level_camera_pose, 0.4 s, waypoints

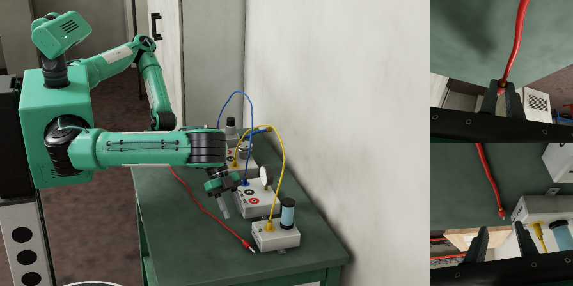R 59 1018 1405, 35 75 -57, 86 -1 52, 42. L -261 1052 1920, -34 77 53, -84 0 -54, 14. Base. Camera 1103, 0 48 88, 100 0 0
R515754601535575443586499552042 L435763730466577553416500446014 B500500500

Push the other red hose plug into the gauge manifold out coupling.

L432757742465577553416500446000
